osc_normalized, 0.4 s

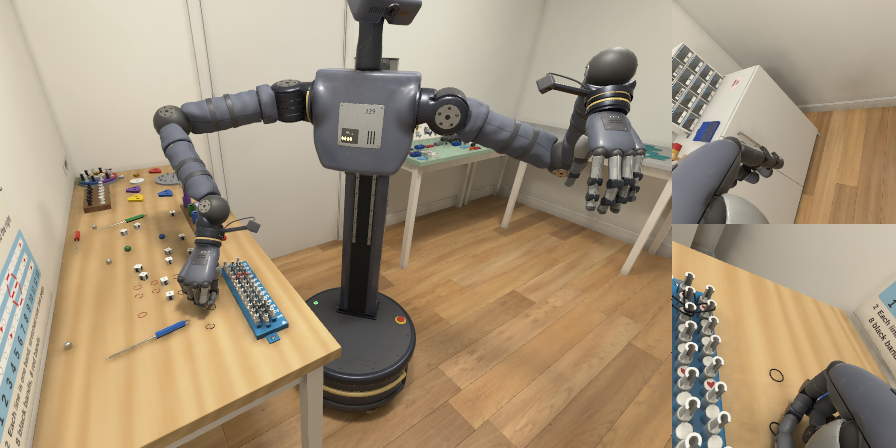R 537 -251 3, 7 1 -100, 98 16 7, 0, tips 17 41 107, 19 51 108, 7 44 65, -10 41 59, -22 41 53. L 390 459 320, 0 0 -100, -100 0 0, 96, tips 15 12 123, 21 -106 124, 4 -106 125, -13 -107 122, -28 -104 102. Base. Camera 1032 163 530, -86 -21 -47, -25 97 3

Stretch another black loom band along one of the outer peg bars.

[0.021, 0.188, 0.204, 0.000, 0.000, 0.000, 0.99, 0.000, 0.000, 0.000, 0.000, 0.000, 0.000, 0.000, 0.000, 0.000, 0.000, -0.002, 0.007, 0.000, 0.000, 0.000, 0.000, 0.000, 0.000, 0.000, 0.000, 0.000, -1.00, 0.000, 0.000, 0.000, 0.000, 0.000, 0.000, 0.000, 0.000, 0.000, 0.000, 0.000, 0.000, 0.000, 0.000, 0.000, 0.000, 0.000, 0.000]
